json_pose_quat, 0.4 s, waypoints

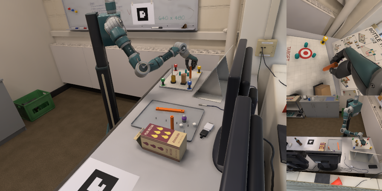R 598 -151 853, 2 2 -100, 94 34 2, 11, tips 15 32 124, 23 57 126, 6 58 125, -10 43 56, -22 41 51. Base. Camera 174 -1490 1420, 2 87 -49, 99 -8 -10
{"arm": {"position": [0.598, -0.151, 0.853], "rotation": [0.000, -0.575, -0.818, -0.014], "gripper": 0.011, "thumb": [0.015, 0.032, 0.124], "index": [0.023, 0.057, 0.126], "middle": [0.006, 0.058, 0.125], "ring": [-0.010, 0.043, 0.056], "little": [-0.022, 0.041, 0.051]}, "base": [0.000, 0.000, 0.000]}

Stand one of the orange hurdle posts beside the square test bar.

{"arm": {"position": [0.598, -0.150, 0.831], "rotation": [-0.001, -0.575, -0.818, -0.015], "gripper": 0.000, "thumb": [0.017, 0.040, 0.122], "index": [0.023, 0.051, 0.123], "middle": [0.006, 0.054, 0.123], "ring": [-0.011, 0.043, 0.056]}}
